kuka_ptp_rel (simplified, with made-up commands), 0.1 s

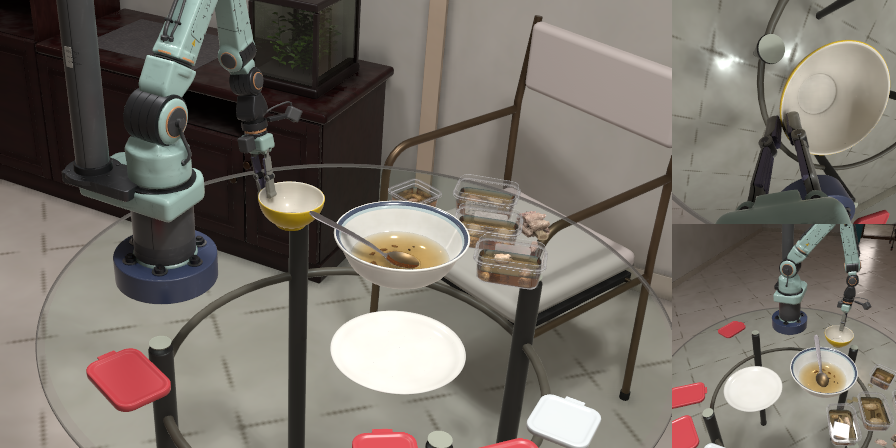R joints 2 32 7 138 16 12 11, 248 -41 814, -4 -22 -98, -17 -96 22, 8. Camera -1059 -863 1641, 77 40 -50, 47 -88 3

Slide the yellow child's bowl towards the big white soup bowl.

GRIP(0.0)
